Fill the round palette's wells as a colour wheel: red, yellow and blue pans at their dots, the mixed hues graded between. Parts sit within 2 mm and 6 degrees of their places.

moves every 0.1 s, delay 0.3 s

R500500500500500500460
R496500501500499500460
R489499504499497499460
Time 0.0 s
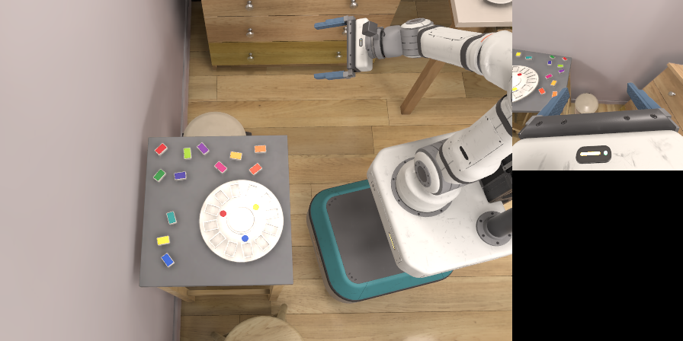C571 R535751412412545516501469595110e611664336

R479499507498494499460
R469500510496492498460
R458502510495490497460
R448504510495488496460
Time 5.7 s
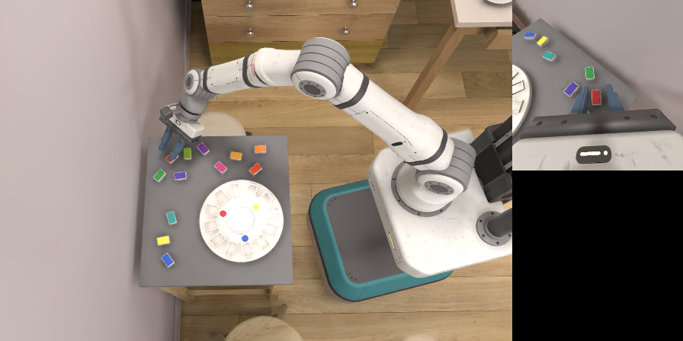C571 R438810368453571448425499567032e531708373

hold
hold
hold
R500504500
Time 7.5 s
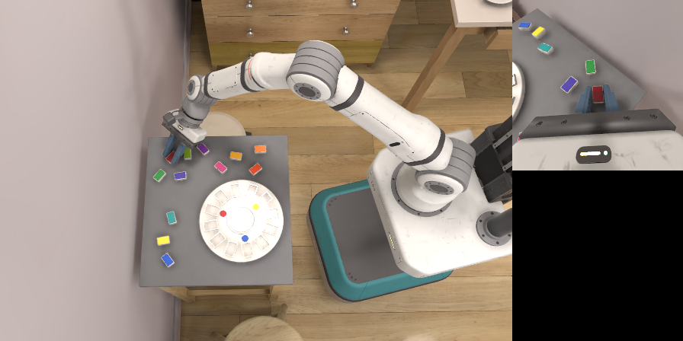C571 R438816368453571448425499566020e529712374

R500499500500501500500
R500495500501503499500
R501489500502506497500
R503484497504510495500
R505481493505514494500
R508483488505516493500
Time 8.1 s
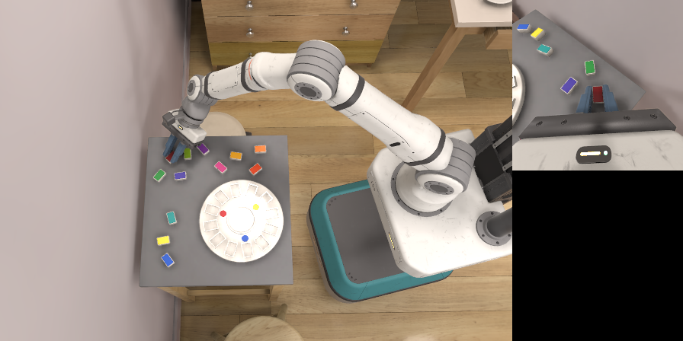C571 R438814368452573450428500569019e530709372

R512486484504517493500
R515493480504517493500
R517497478504517493500
R518500477503518494500
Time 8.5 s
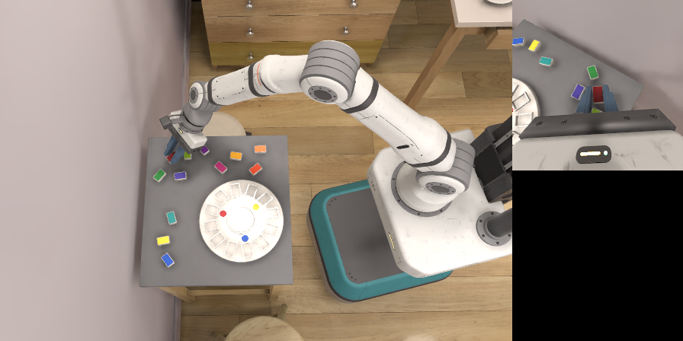C571 R441808364450579465444501583019e536699364

R519500477503519496500
R519500477503519497500
R519500478503518499500
R519500478503518501500
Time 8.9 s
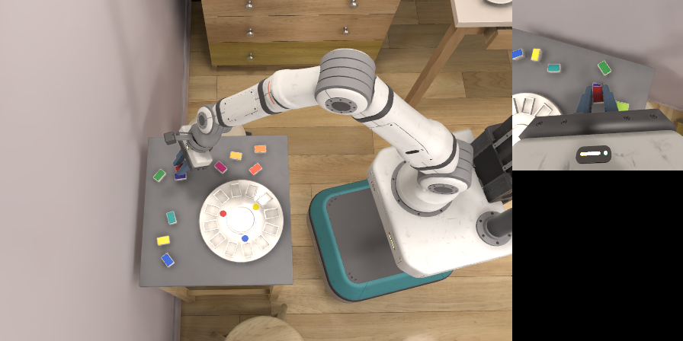C571 R448807355450584481466501594019e541691354

R520500478503519502500
R520500477502519503500
R519500478502518505500
R519500478502517508500
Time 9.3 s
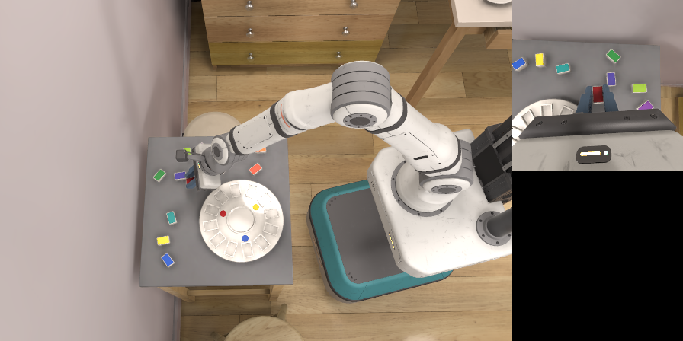C571 R455807346446584498491497600019e546686345

R519499478501516510500
R518499480500515510500
R515499484499514510500
R511501488499511508500
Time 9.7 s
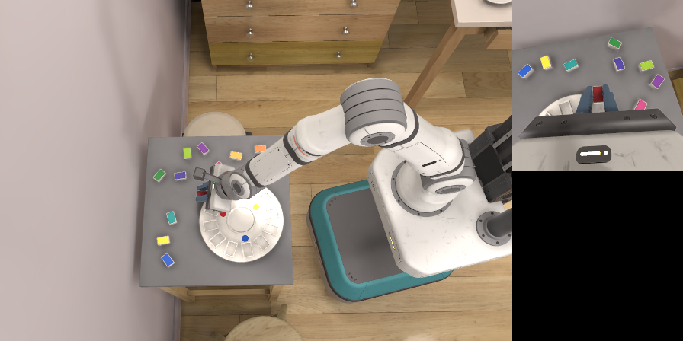C571 R463807336440579513516496599019e549684335

R508504492499507506500
R504506496
R502506499499501501500
R500504500
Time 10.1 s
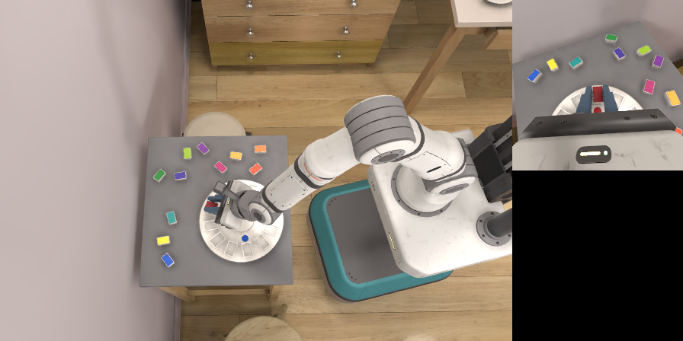C571 R468807331434572522531500595019e550684328

R500503501
hold
hold
hold
